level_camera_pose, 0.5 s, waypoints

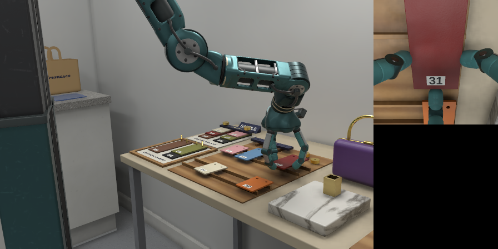R 237 348 932, 0 100 0, 15 0 -99, 54, tips 0 -38 153, 34 19 153, -25 15 150. Base. Camera 1193, -1 24 97, 100 4 0
R559587483500600500515500401054t500500500i500500500m500500500 B500500500

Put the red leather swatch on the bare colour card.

R524582514500600500515500401039t500507499i490494498m501499500
